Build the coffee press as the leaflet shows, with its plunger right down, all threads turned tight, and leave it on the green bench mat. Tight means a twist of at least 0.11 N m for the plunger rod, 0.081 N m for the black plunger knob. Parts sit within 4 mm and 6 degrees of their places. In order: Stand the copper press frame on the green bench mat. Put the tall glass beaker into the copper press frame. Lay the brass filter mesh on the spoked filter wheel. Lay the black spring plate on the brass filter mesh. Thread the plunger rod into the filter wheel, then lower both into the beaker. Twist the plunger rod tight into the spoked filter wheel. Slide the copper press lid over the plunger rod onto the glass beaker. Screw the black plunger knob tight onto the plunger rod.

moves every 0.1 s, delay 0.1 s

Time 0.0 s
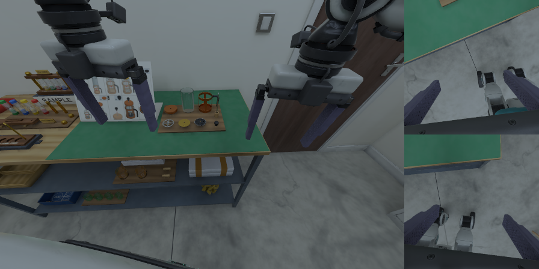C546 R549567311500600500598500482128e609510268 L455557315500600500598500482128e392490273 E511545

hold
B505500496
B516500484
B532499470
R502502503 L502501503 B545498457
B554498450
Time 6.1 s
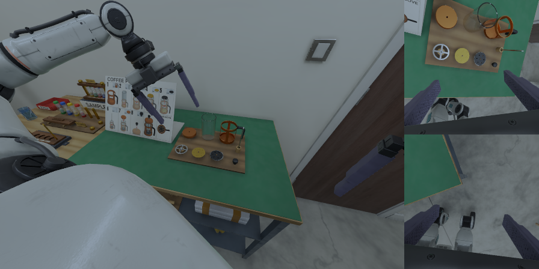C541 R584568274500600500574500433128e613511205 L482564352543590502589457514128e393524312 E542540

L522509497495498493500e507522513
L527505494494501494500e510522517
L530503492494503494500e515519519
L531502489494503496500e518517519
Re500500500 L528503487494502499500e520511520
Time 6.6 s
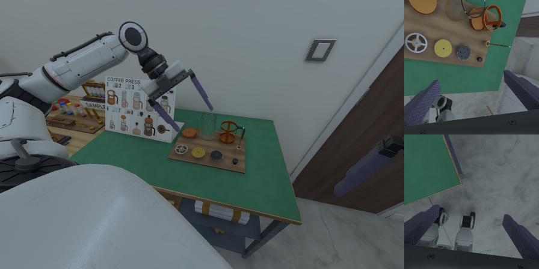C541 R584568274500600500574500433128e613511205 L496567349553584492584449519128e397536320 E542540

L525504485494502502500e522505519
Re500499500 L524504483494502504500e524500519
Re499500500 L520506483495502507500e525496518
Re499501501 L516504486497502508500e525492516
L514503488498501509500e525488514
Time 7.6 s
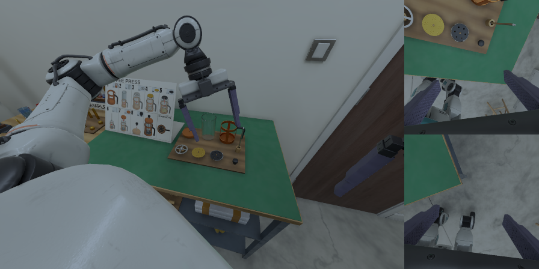C541 R584568274500600500574500433128e613511205 L514570336529594484595475521128e422530337 E542540

L498497502505497510500e515477501
L497496504506496510500e514476499
L496495505507495509500e512476497
L494494506507495508500e510478496
L493494507507495508500e509480496
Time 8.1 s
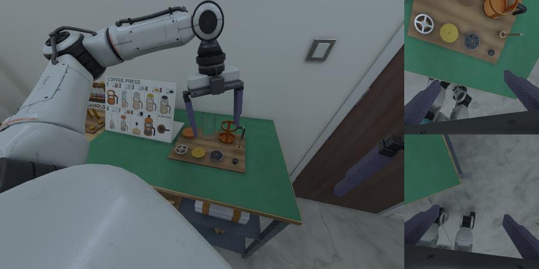C541 R584568274500600500574500433128e613511205 L512568338511599496596490526128e431517337 E542540

L493494508506495507500e507481495
L493493508506495506500e505482494
L493493507506495505500e504484494
L494494506505496504500e503487495
L495495506504497504500e503489495
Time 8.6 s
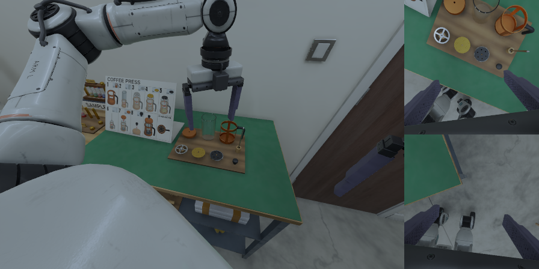C541 R584568274500600500574500433128e613511205 L509565342499600508594498535128e434507334 E542540

L495496505503497503500e502491496
L496496503503498502500
L497497502502499501500
hold
hold
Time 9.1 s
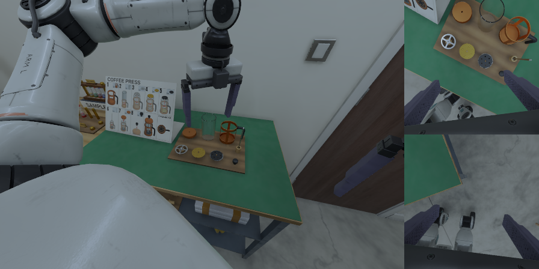C541 R584568274500600500574500433128e613511205 L506563344495599513592500538128e435503333 E542540

hold
L506506508500500500497
L512513518500500500492
L518521527
L522526533500500500487e524505507
L524528536
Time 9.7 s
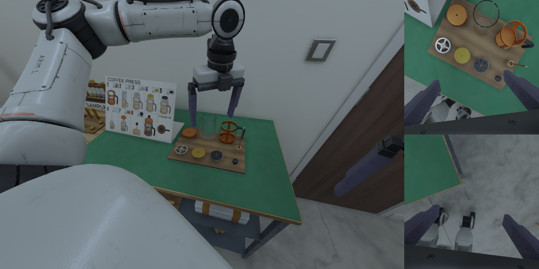C541 R584568274500600500574500433128e613511205 L511568351495599512592500538121e440505335 E542540

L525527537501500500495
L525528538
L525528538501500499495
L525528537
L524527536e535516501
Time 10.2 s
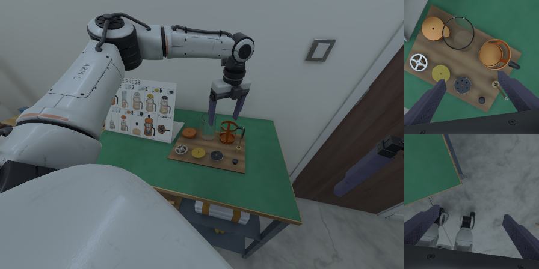C541 R584568274500600500574500433128e613511205 L524584371494599512592501539105e457512339 E542540

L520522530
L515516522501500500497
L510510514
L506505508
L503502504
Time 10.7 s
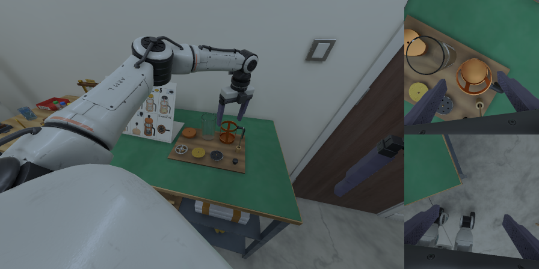C541 R584568274500600500574500433128e613511205 L533594385494599512592501539102e473520339 E542540

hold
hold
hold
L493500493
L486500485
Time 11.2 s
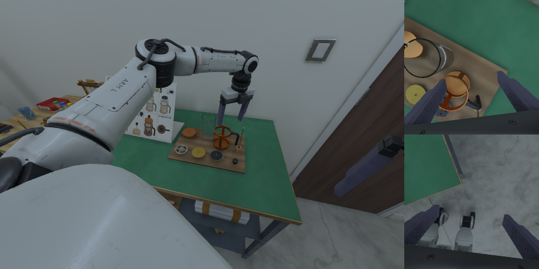C541 R584568274500600500574500433128e613511205 L534595386494599513592501539102e474521339 E542540

L481501478500500499500
L480502476500500499497
L486508482e480495501
L492514490
L497518496
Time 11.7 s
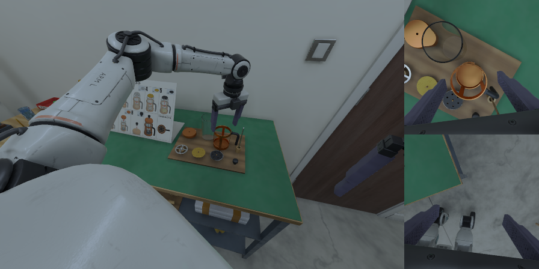C541 R584568274500600500574500433128e613511205 L526596376496599514592499538102e460517341 E542540

L499518499500500501496
L500513500
L500508500
hold
L500501500
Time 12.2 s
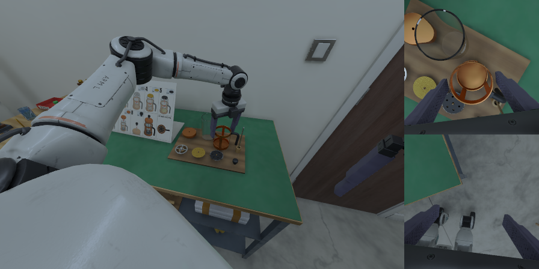C541 R584568274500600500574500433128e613511205 L525604375494599513592500539095e460520341 E542540

hold
hold
L500500500500500500491
hold
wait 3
L500500500500500500491
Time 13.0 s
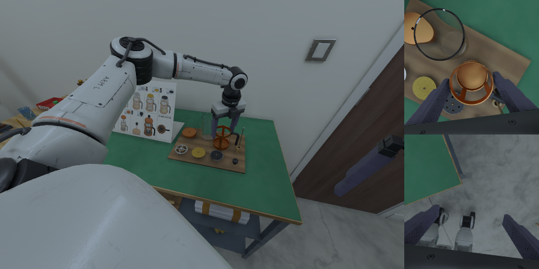C541 R584568274500600500574500433128e613511205 L525604375494599513592500539086e460520341 E542540

hold
L500500500500500500491
hold
hold
L500498500
L500488500500498500500
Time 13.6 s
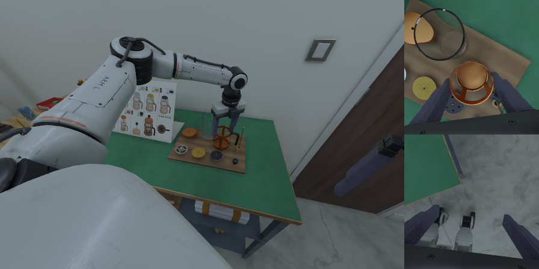C541 R584568274500600500574500433128e613511205 L525604375494599513592500539079e460520341 E542540

L499475499500497500500
L497464495500496500500
L494461489500495500500e490480494
L488472479500494500500e483481494
L481488469500494500500
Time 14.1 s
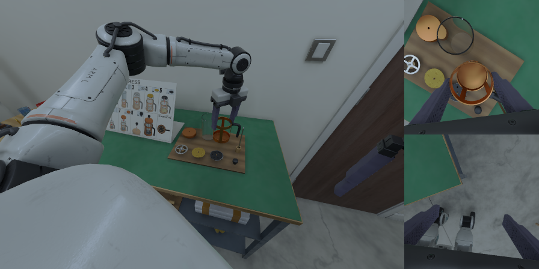C541 R584568274500600500574500433128e613511205 L523589372494599513589499545079e457514340 E542540

L477503461499495500500
L474512456499495500500
L473516455499494500500e473503498
L473517454499494501500e477502497
L474517454499495501500e479508499
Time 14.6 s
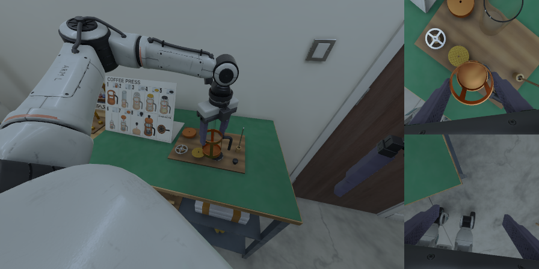C541 R584568274500600500574500433128e613511205 L510592349493599513584499554079e442512338 E542540

L475517456499495500500e480515501
L479514463499495500500
L483511472499496500500
L489507482
L494503490
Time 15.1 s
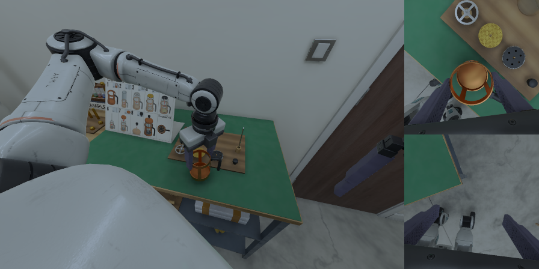C541 R584568274500600500574500433128e613511205 L498600329492599512579499561079e432517338 E542540

L498501496
hold
hold
L500508499
L500515499
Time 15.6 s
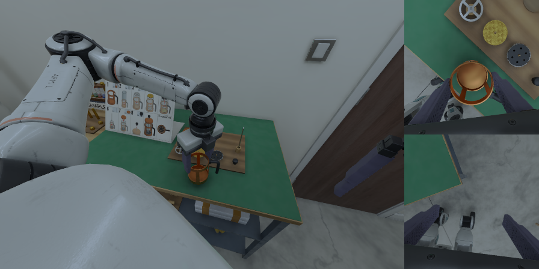C541 R584568274500600500574500433128e613511205 L497601328492599511579499561079e432517338 E542540

L500514500
L500509500500500500516
hold
L500501500
hold
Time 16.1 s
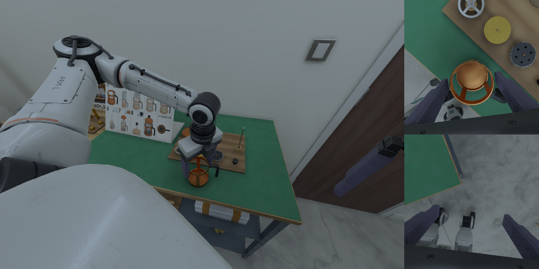C541 R584568274500600500574500433128e613511205 L497606327492599511579500561095e433519339 E542540

hold
hold
L500488500
L500476501
L501468504e494487494
L502466510
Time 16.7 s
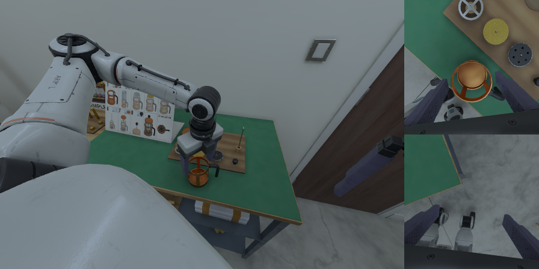C541 R584568274500600500574500433128e613511205 L497601328492599511579500561095e432518338 E542540

L504474523499503500500
L506485535498505499500
L508493544497505499500
L510496550497506499500
L510497551498506498500e509501503
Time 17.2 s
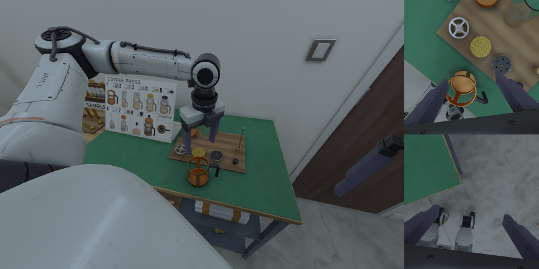C541 R584568274500600500574500433128e613511205 L500589342494599508582500557095e429516336 E542540

L510498551498506498500e513500504
L510498551498506498500e517501505
L510498552499506498500e522501506
L510498552499506498500e526502506
L510498549498506498500e530503506
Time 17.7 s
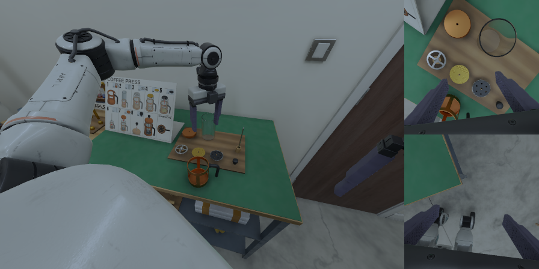C541 R584568274500600500574500433128e613511205 L505588370498600503588501547095e437517339 E542540

L509498541499505499500
L506499531500504499500
L504500520
L503500511501501500500
L502500505501501500500
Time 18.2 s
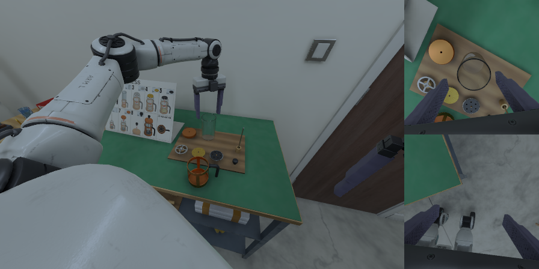C541 R584568274500600500574500433128e613511205 L509587390500600500592500539095e451519341 E542540

hold
hold
hold
L500510500500500500496
L501519500500500500494
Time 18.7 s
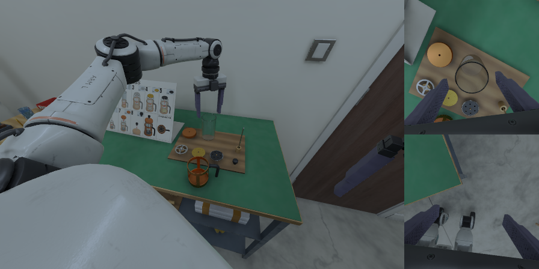C541 R584568274500600500574500433128e613511205 L509587391500600500592500539095e452520341 E542540

L500523500
L500520500
L500514499
L501508500
L500504500
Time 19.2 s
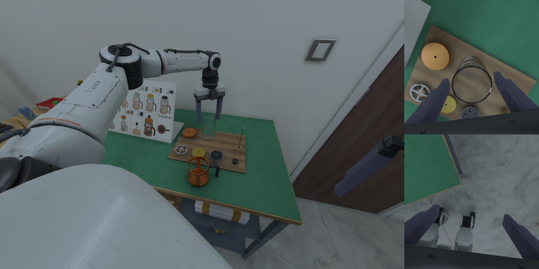C541 R584568274500600500574500433128e613511205 L509597391500600500592500539089e452524342 E542540

L500501500
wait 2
L500500500500500500493
hold
L500500500
hold
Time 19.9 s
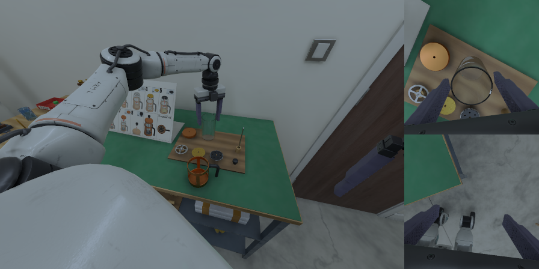C541 R584568274500600500574500433128e613511205 L509598391500600500592500539089e452524343 E542540

L500500500500500500493
hold
L500500500500500500493
hold
L500500500500500500493
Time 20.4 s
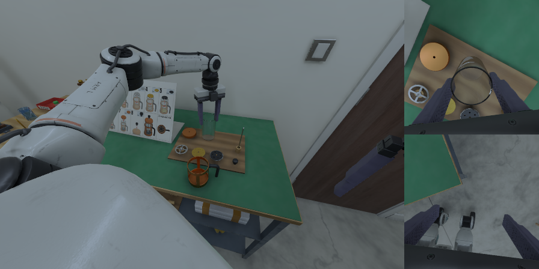C541 R584568274500600500574500433128e613511205 L509598391500600500592500539073e452524343 E542540

hold
L500493500
L500482499500500500504
L499471494e497485497
L497466484e490482496
L495469472e478484494
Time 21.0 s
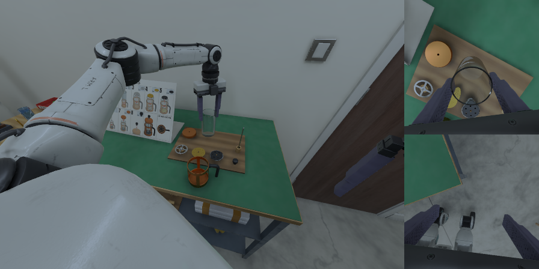C541 R584568274500600500574500433128e613511205 L509589389500600501592500539072e451521342 E542540

L492477459e471488494
L490483451e469492493
L490485448e471493492
L491485448
L490485447
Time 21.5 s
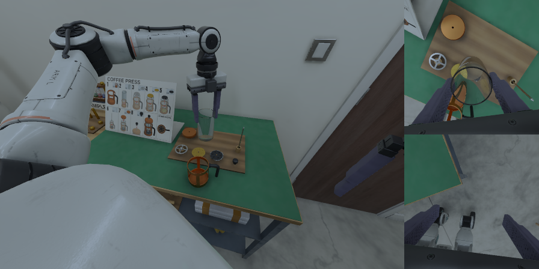C541 R584568274500600500574500433128e613511205 L505578365500600502592499539073e436515338 E542540

L490485447
L490485448
L491486449
L491487452e492494494
L493493460e494494495
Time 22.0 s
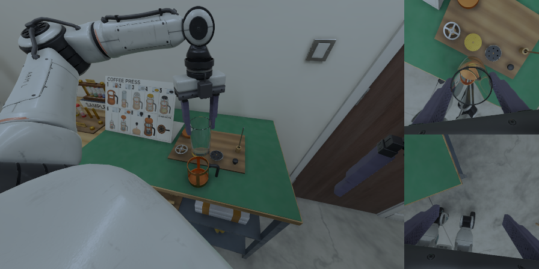C541 R584568274500600500574500433128e613511205 L499570337500600501592499539073e425514334 E542540

L495502473e497499498
L498508485e498502500
L500508494e499501500
L500506499
hold
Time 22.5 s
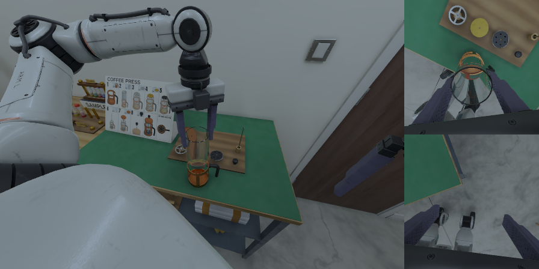C541 R584568274500600500574500433128e613511205 L498572327500600500592500539073e423513333 E542540

hold
hold
L500506499
L500512499
L499514500
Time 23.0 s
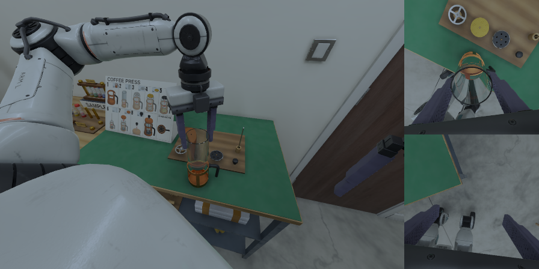C541 R584568274500600500574500433128e613511205 L497574327500600500592500539073e423513333 E542540

L500513500
L500519500
L500526500
L500531500
L500533500
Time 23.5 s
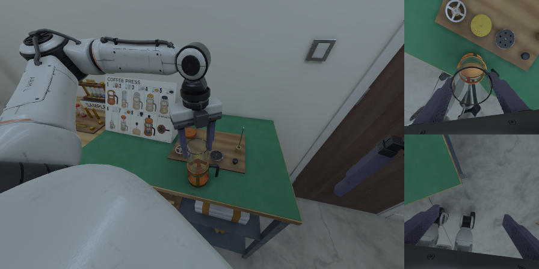C541 R584568274500600500574500433128e613511205 L497586327500600500592500539073e422517334 E542540

L500529500
L500523500e502505502
L500515499e502501501
L500509500500500500515
hold
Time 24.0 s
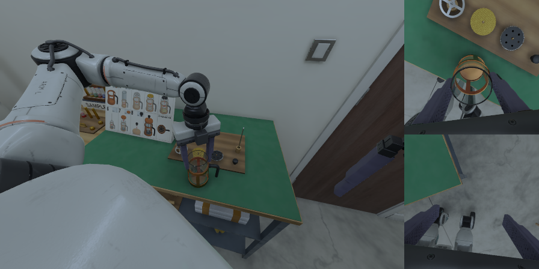C541 R584568274500600500574500433128e613511205 L497599327500600500592500539073e423521336 E542540

hold
hold
L500500500
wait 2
L500489500
L500477500
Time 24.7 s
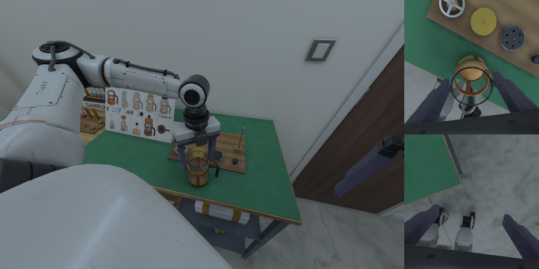C541 R584568274500600500574500433128e613511205 L497599327500600500592500539088e423522336 E542540

L500468502
L500467506
L499478515499498500500
L499492525500497501496
L499506536500496501500e501501501
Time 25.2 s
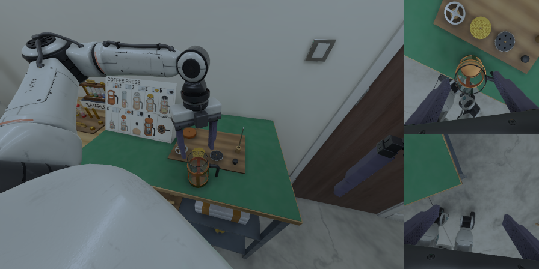C541 R584568274500600500574500433128e613511206 L497585331500600500592500540088e422519334 E542540

L500517543500495500493e502504502
L499525544500494500500
L499531541501494500500
L499539532501496500500
L500543522
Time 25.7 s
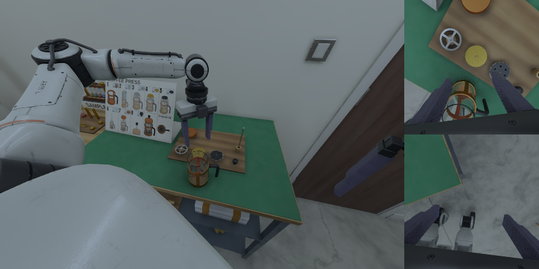C541 R584568274500600500574500433128e613511205 L497595352500600499587501548081e424522336 E542540

L500537512
L500527505
L500517501
L501509500
L500504499
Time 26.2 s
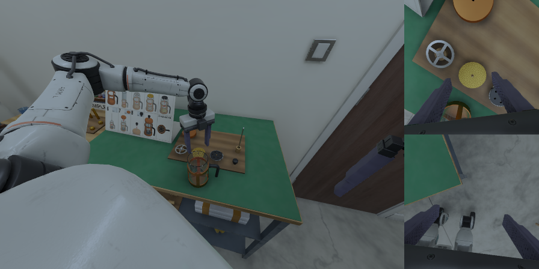C541 R584568274500600500574500433128e613511205 L497612358500600500587501549081e427527338 E542540

hold
L500500500
hold
L501501500
L501507501
L501513502500500500497
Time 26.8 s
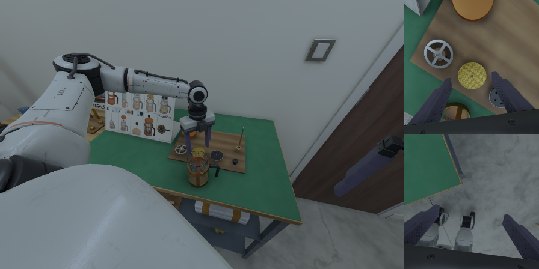C541 R584568274500600500574500433128e613511205 L497614358500600500587500549081e427527338 E542540

L500514501
L500512500
L500508500
L500505500
L500503500
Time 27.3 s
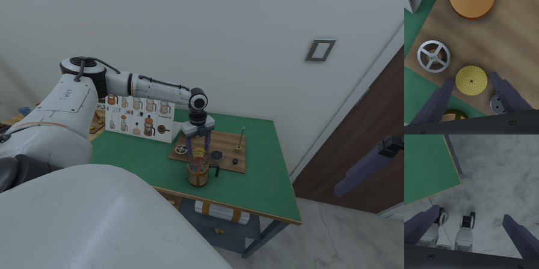C541 R584568274500600500574500433128e613511205 L497620359500600500587500549078e428529339 E542540

hold
hold
L500499500500500499482
hold
hold
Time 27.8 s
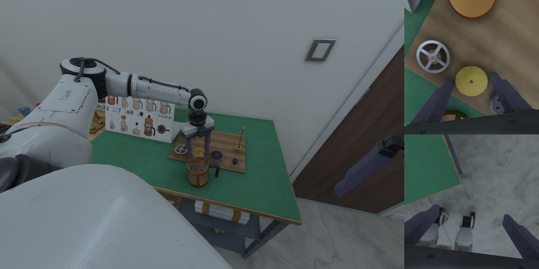C541 R584568274500600500574500433128e613511205 L497620359500600500587500549078e428530339 E542540

hold
hold
hold
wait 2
L500491500500500501496
L498482500
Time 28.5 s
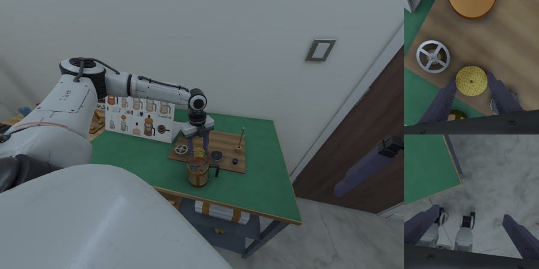C541 R584568274500600500574500433128e613511205 L497620359501600500587500549062e428530339 E542540

L491481502500500500500
L481486504
L469490507
L461493509
L465495508
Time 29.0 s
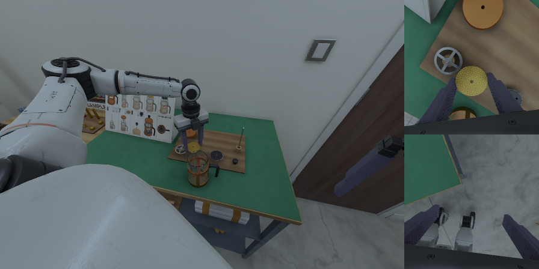C541 R584568274500600500574500433128e613511205 L489612361500600500587500549061e419530335 E542540

L475496507
L485498505
L491499502
hold
hold
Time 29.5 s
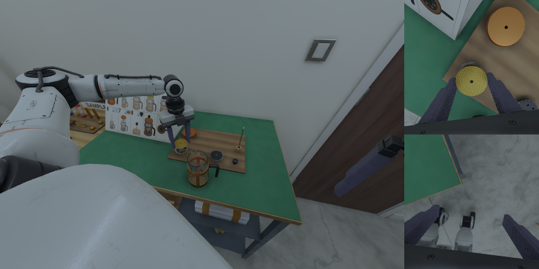C541 R584568274500600500574500433128e613511205 L476610364500600500587500549061e409534330 E542540

hold
L500508501
L500515501
L500515500
L500511500
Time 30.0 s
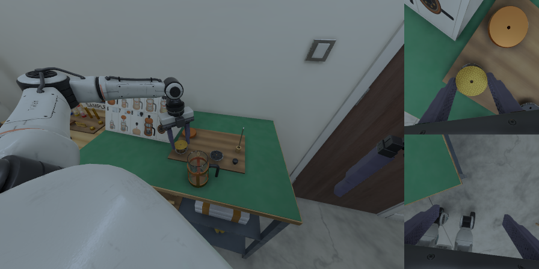C541 R584568274500600500574500433128e613511205 L476613364500600500587500549061e410534331 E542540

L500509499
L500508500
L500508500
L500506500500500500517
L500503500
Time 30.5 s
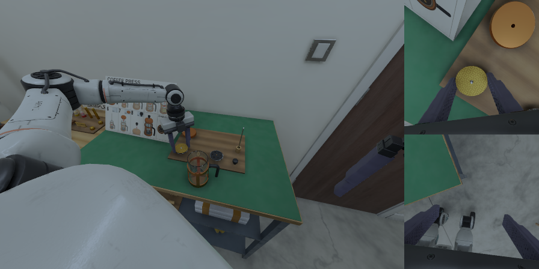C541 R584568274500600500574500433128e613511205 L476618364500600500587500549061e410535331 E542540

hold
hold
hold
hold
hold
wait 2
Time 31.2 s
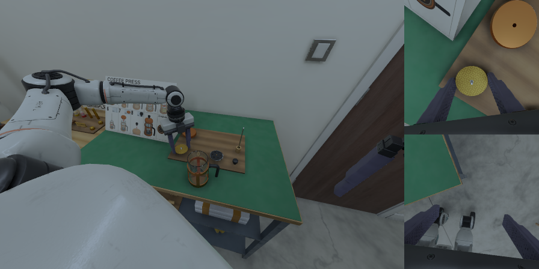C541 R584568274500600500574500433128e613511205 L476619364500600500587500549075e410535331 E542540

hold
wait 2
L500490500
L501480500
L507481498
L515487496
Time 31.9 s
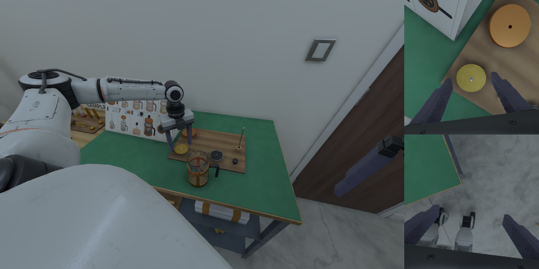C541 R584568274500600500574500433128e613511205 L477614364500600500587500550078e410535331 E542540

L529494493
L540499490
L546502488
L548502487
L549501487
